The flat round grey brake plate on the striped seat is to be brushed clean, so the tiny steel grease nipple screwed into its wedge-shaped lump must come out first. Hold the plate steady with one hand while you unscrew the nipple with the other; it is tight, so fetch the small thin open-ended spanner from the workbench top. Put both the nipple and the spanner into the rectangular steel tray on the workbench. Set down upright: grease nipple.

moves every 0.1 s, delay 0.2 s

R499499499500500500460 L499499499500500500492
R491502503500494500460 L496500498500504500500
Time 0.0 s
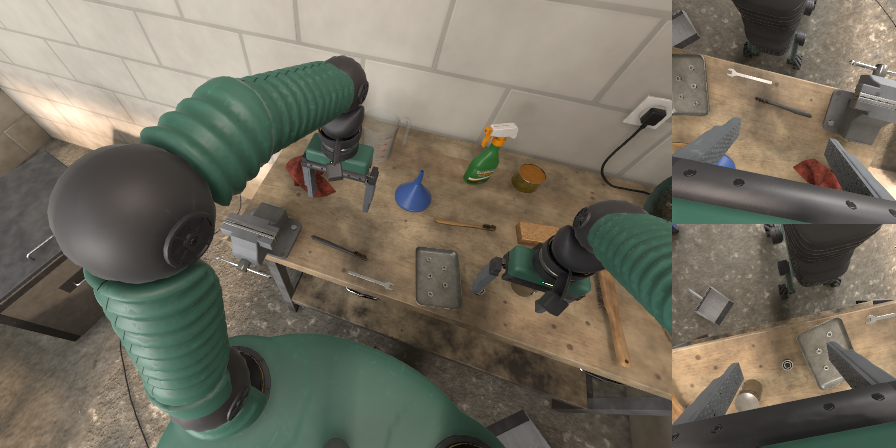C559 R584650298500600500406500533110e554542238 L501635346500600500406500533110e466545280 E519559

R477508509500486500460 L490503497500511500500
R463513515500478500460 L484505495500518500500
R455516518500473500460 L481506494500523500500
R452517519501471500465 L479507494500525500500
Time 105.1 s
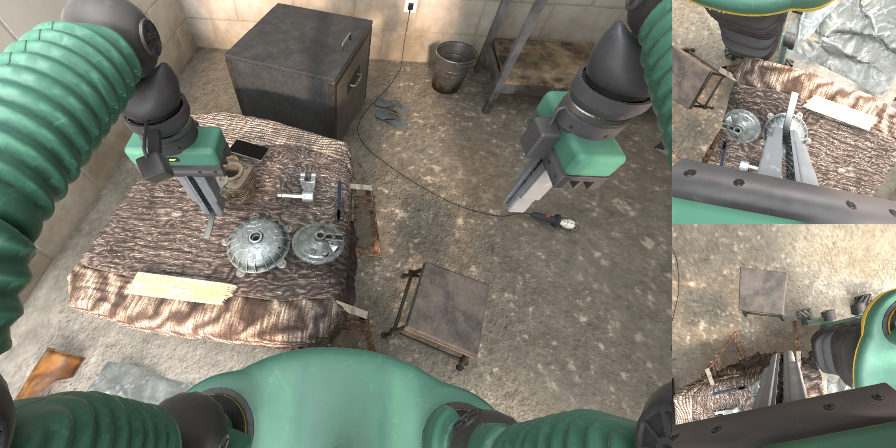C558 R566595319500600500494500400003e546541245 L447604325500600500400500502008e448541247 E503558

hold
L498496500500501500500
hold
L500499499
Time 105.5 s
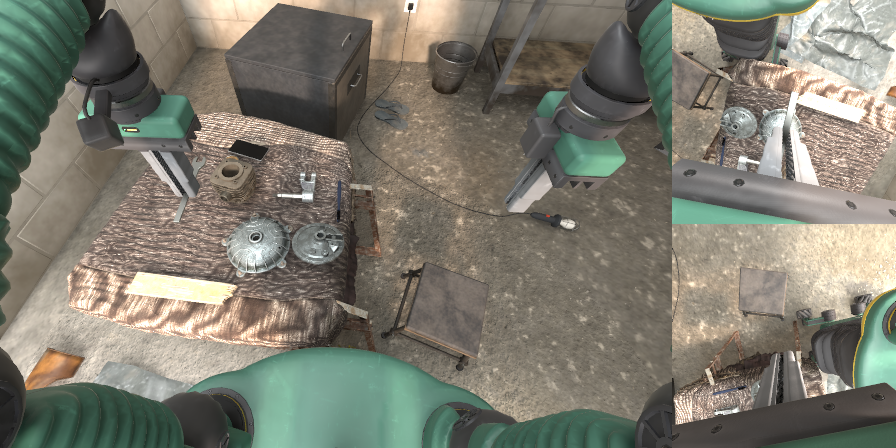C558 R566595319500600500494500400003e546541245 L442595326500600500400500505008e449541249 E503558

hold
hold
R501498498 L501498499
hold
R501499499
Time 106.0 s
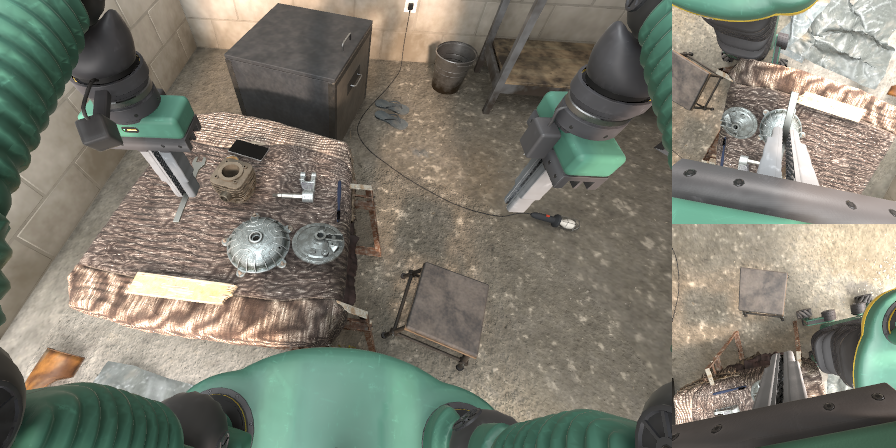C558 R566595319500600500494500400003e546541245 L442595326500600500400500506008e449541249 E503558

hold
R500499499
hold
B499499502
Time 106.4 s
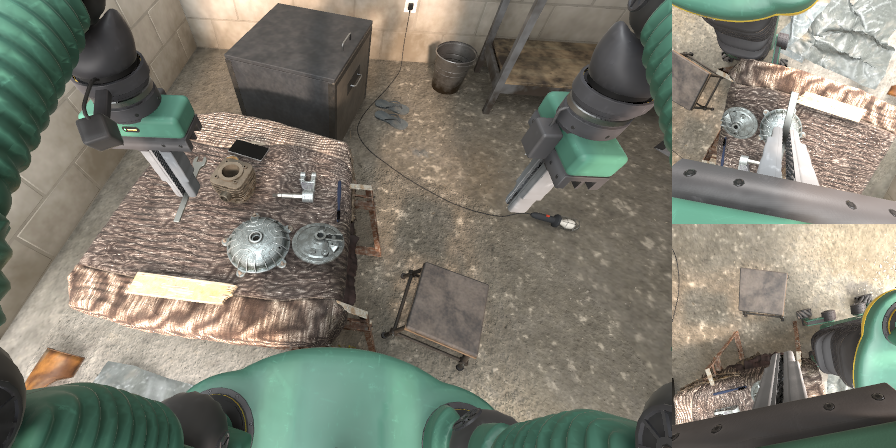C558 R567595319500600500494500400003e546541245 L442595326500600500400500506008e449541249 E503558

B493496511
B484489527
B474482543
B467476556
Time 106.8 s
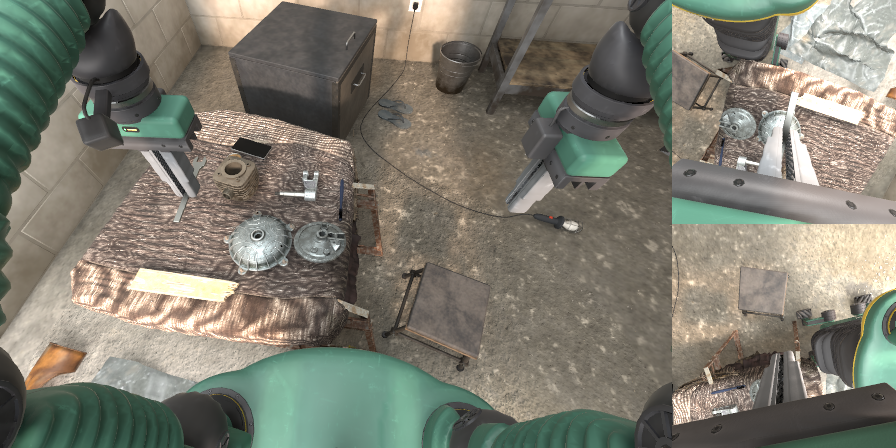C558 R567595318500600499494499400003e546541244 L442595325500600499400500506008e449541249 E503558

B463473562
B463473563
L502499500 B467476557
B473481546
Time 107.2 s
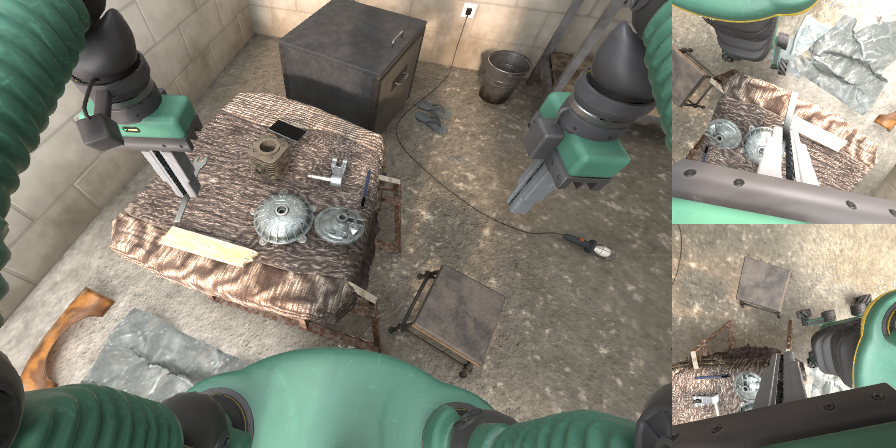C558 R567595318500600500494500400003e546541246 L443595326500600500400500506008e449541253 E503558

B482488531
B493494513
L498500502499500500500 B500490503
B503476502
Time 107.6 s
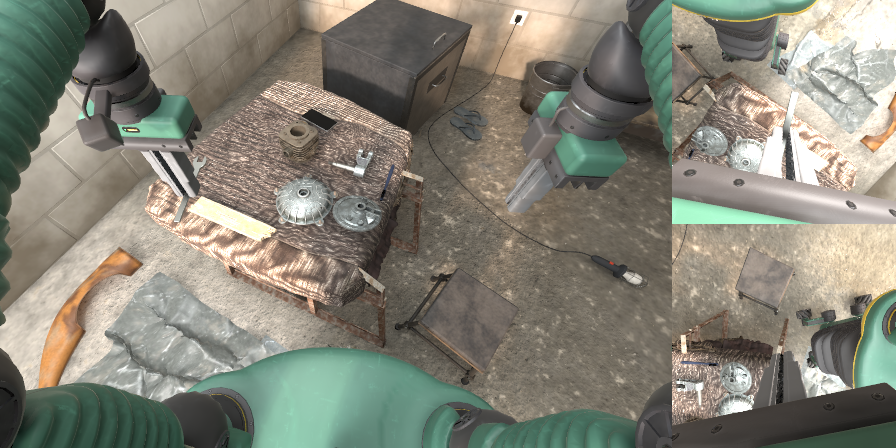C558 R566595319500600500494500400003e545542246 L442594326500600500400500506008e447541251 E503558

B504461503
L509496497 B504455504
B504458504
B503470503
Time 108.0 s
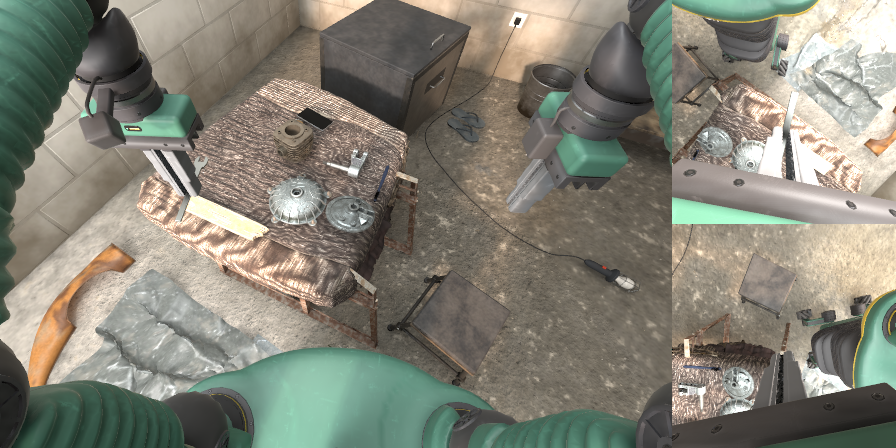C558 R568594318501600500494500400003e547541244 L444595326501600499400501506008e450541250 E503558

B501487501
B498493491
B495486475
B491473459
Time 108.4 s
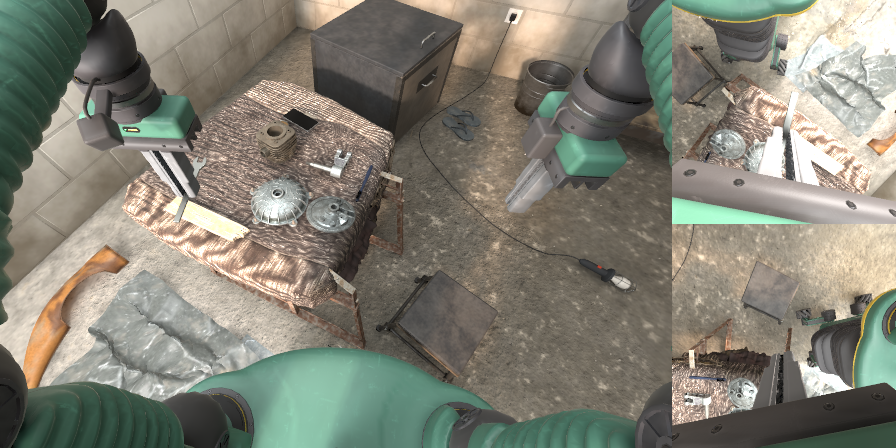C558 R565595318499600499494499400003e542541245 L441594325499600499400499506008e445541249 E503558

B488462446
B487455438
B486455435
B487459439
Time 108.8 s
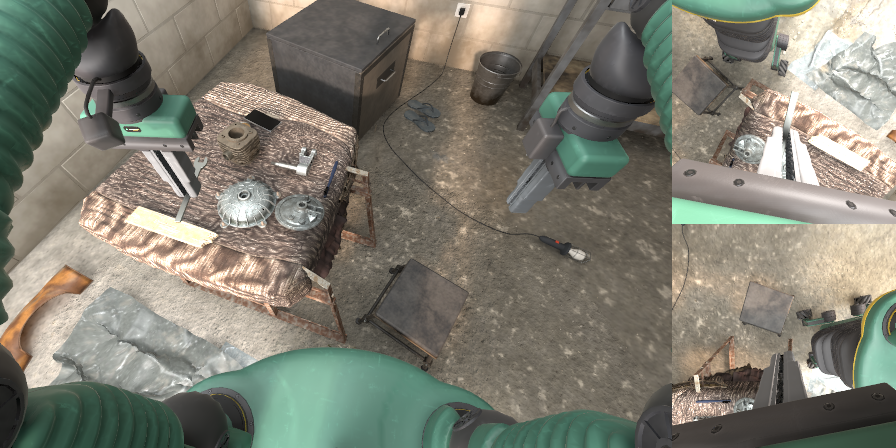C558 R568594318501600500494500400003e546541246 L444595325501600499400501506008e448541249 E503558

B489466448
B491475461
B495486477
B499493490
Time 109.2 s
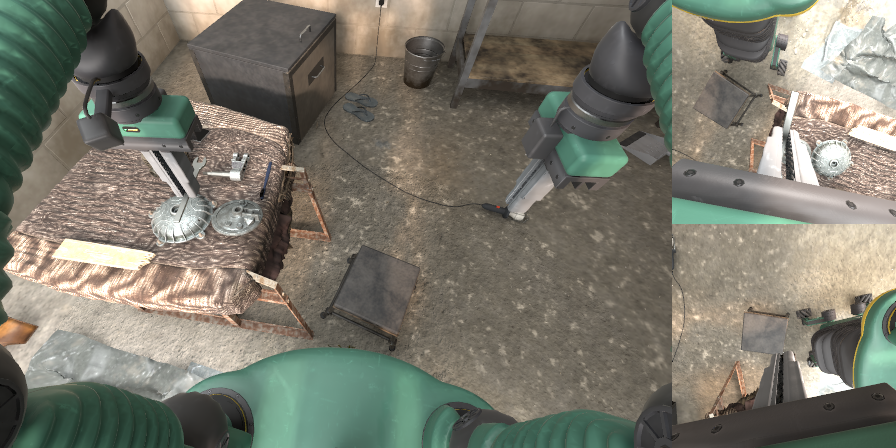C558 R566595318499600500494500400003e542541246 L441594326499600499400499506008e445541250 E503558

B501488491
B503474482
B504459472
B505448465
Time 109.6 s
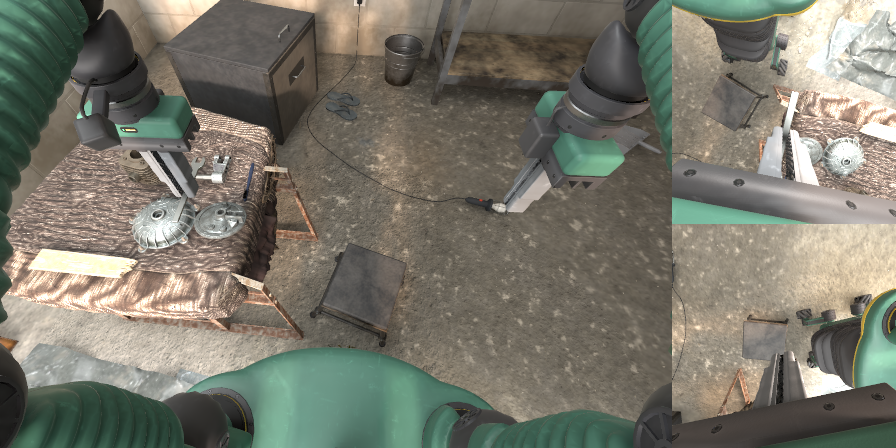C558 R567594318501600500494500400003e547541245 L442595326501600499400501505008e450541249 E503558

B505442460
B505442459
B505447461
B504455466
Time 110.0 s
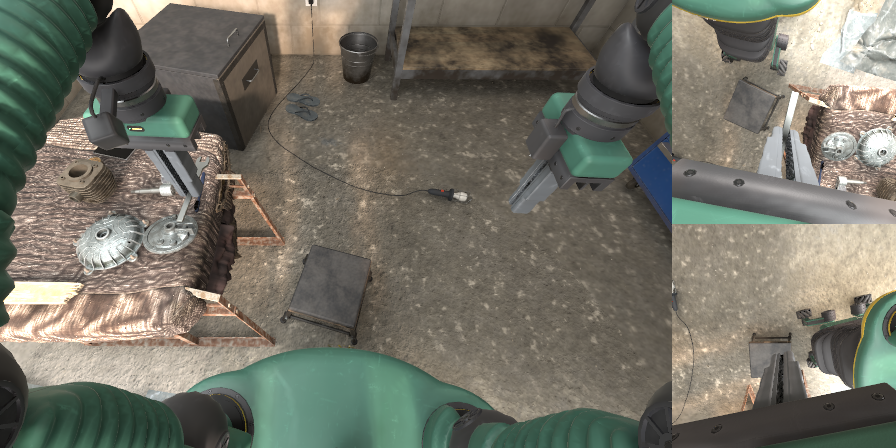C558 R568595318500600500494499400003e544541245 L443595325499600499400500506008e446541248 E503558

B503465473
B502478483
B501490493
B501491500
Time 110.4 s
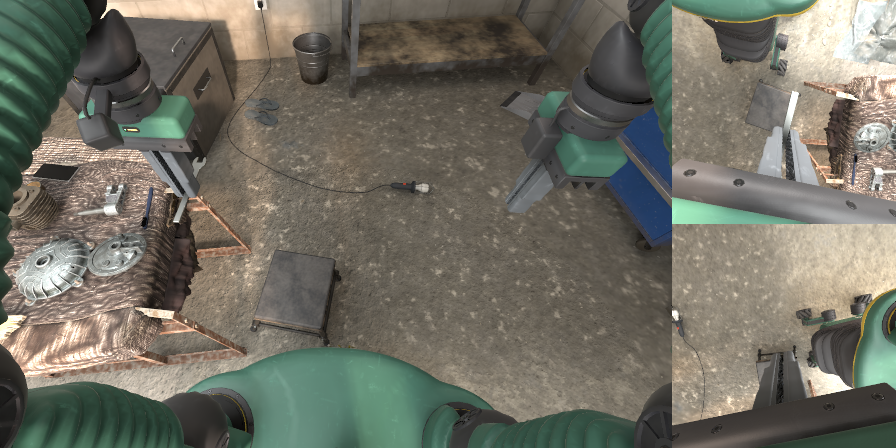C558 R566595318499600500494500400003e542541245 L441594325499600499400499506008e445541249 E503558

B502481504
B504467506
B505454506
B506445507
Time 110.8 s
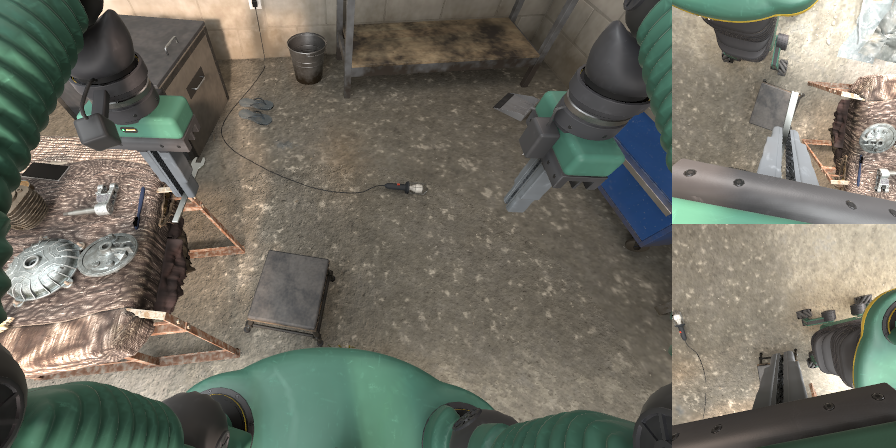C558 R567594318502600500494500400003e548541244 L443595326501600499400501506008e450541250 E503558

B506440508
B506439509
B506441509
B506445508
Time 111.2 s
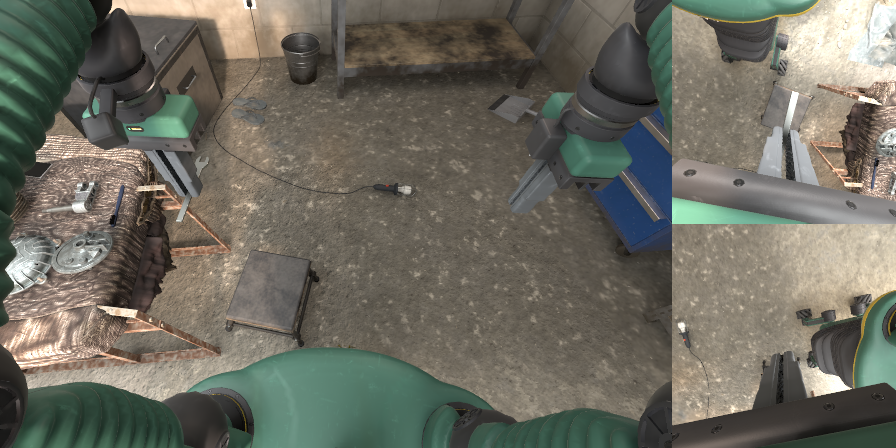C558 R568595318500600500494500400003e544541245 L443595326500600499400500506008e446541249 E503558

B506452507
B505461505
B503472504
B501484502
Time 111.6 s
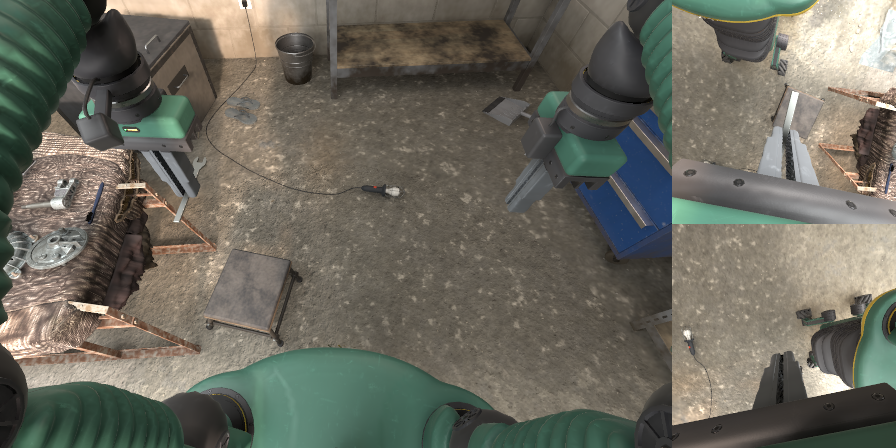C558 R566595318500600500494500400003e542541244 L442595326499600499400499506008e445541250 E503558

B501494500
B504496499
B509491499
B514484498
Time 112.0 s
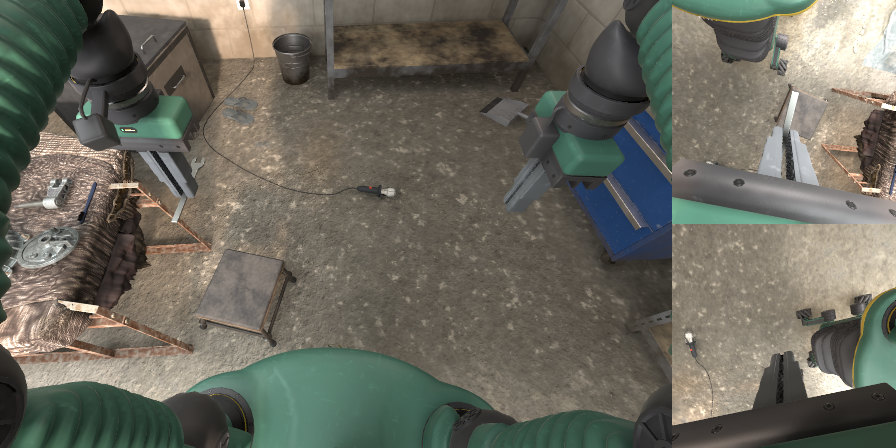C558 R565595319500600500494500400003e544541245 L441595326500600500400500506008e447541250 E503558

B518477497
B523472497
B527468496
B530465495
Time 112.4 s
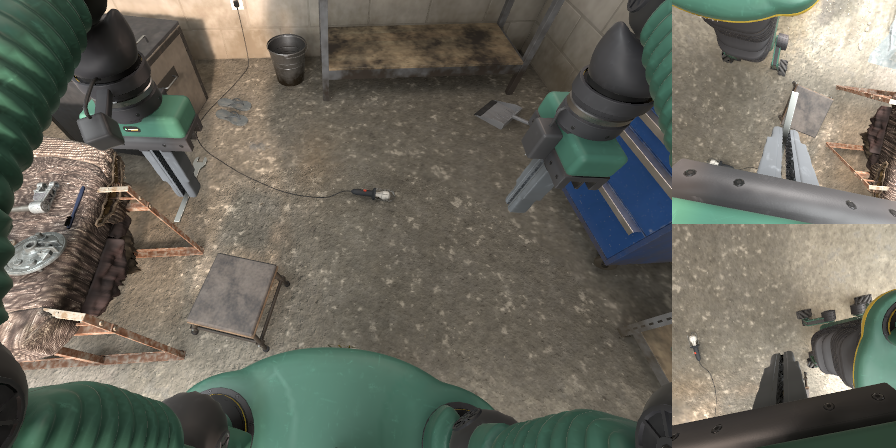C558 R567595318501600500494500400003e546541244 L443595326500600499400500506008e448541248 E503558

B534461495
B537458495
B540454494
B542451493
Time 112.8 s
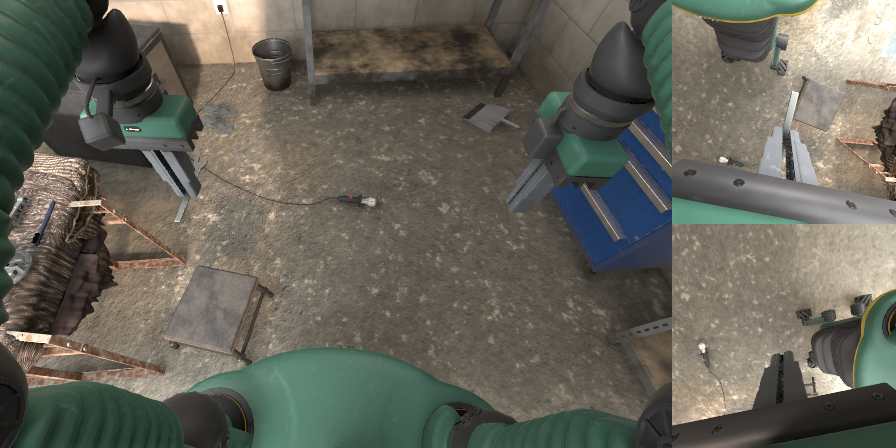C558 R567595319500600500494500400003e545541243 L443595326500600500400500506008e447541248 E503558

B544449493
B545448493
B546446493
B546446493
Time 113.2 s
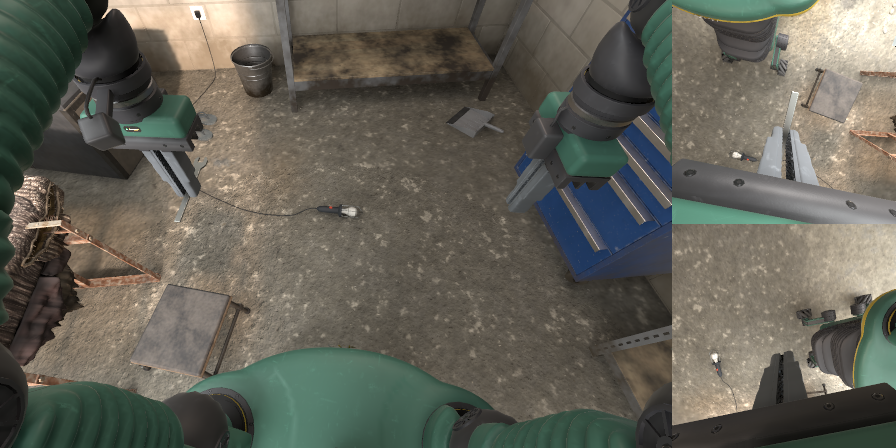C558 R567595318500600500494500400003e544541242 L442595326500600499400500506008e446541247 E503558

B546446493
B545447493
B544448493
B543450493
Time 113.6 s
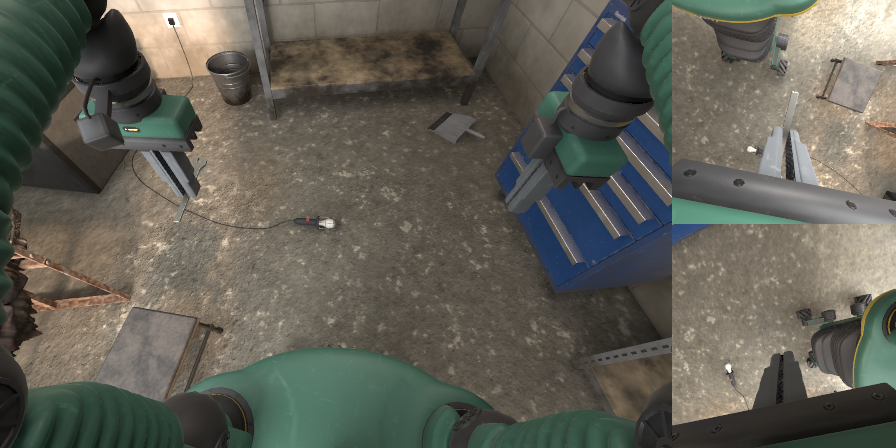C558 R567595318500600500494500400003e543541242 L442595326500600499400500506008e446541247 E503558

B541452494
B539455494
B536458495
B532462495
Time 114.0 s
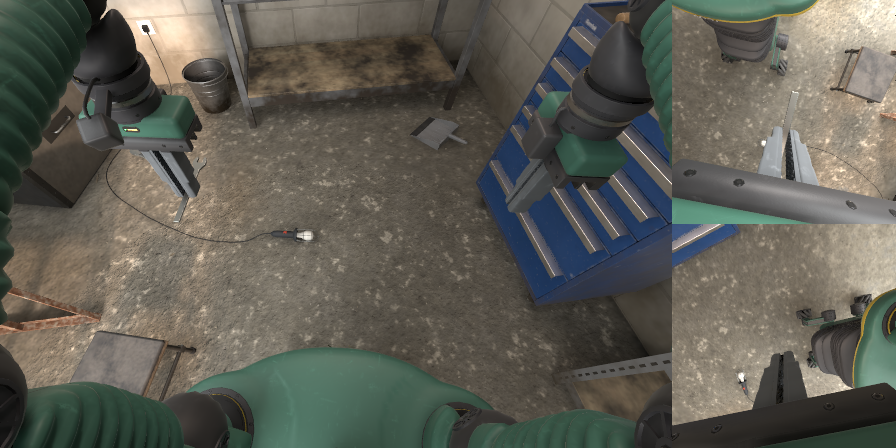C558 R566595318500600500494500400003e546541244 L442595325500600499400500506008e448541249 E503558

B528467495
B525471496
B521476497
B516481498
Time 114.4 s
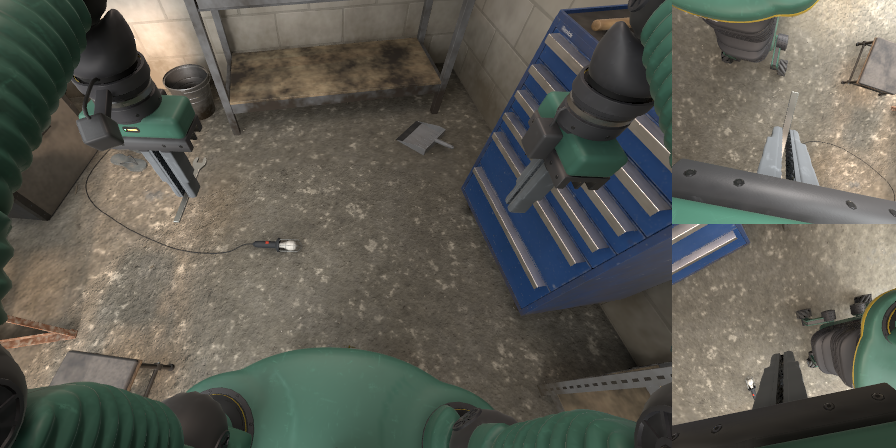C558 R566595318500600500494500400003e543541243 L442595325500600499400500506008e446541248 E503558

B512487498
B507492499
hold
hold
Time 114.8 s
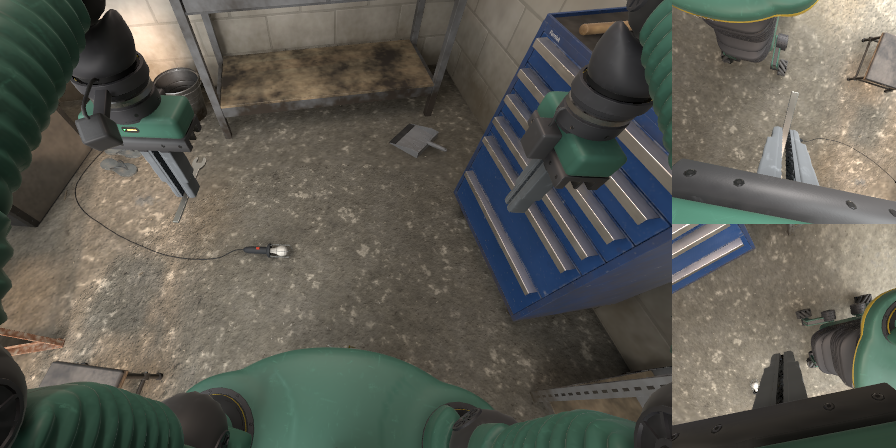C558 R566595318500600500494500400003e544541244 L441595325500600499400500506008e447541249 E503558

hold
hold
hold
hold
